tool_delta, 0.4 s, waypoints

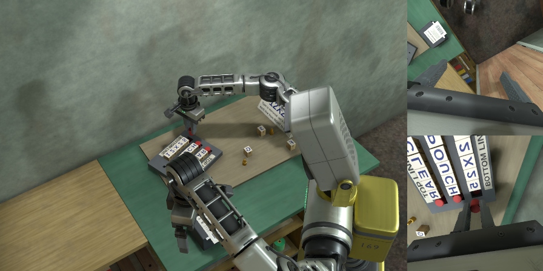R -103 1363 1283, 1 100 -1, -76 1 64, 19. L -71 1005 635, 0 100 0, -23 0 -97, 110. Base. Camera 1453, -3 74 67, 100 4 0

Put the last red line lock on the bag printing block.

R505507519499500499481 L500500500 B500500500
